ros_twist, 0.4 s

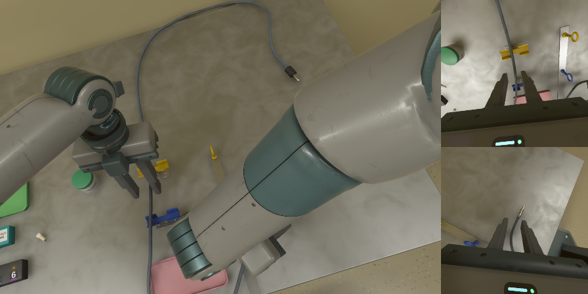R 483 -24 900, 12 -48 -87, -97 -24 0, 33. L 630 194 932, -21 4 -98, -20 -98 0, 34. Camera 374 53 1521, 43 -5 -90, -35 -93 -12

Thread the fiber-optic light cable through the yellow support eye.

right_twist: {linear: {x: -0.003, y: 0.000, z: -0.015}, angular: {x: 0.00, y: 0.00, z: 0.11}}
right_gripper: {position: 0.033}
left_twist: {linear: {x: -0.002, y: -0.002, z: -0.018}, angular: {x: 0.00, y: 0.00, z: 0.00}}
left_gripper: {position: 0.034}
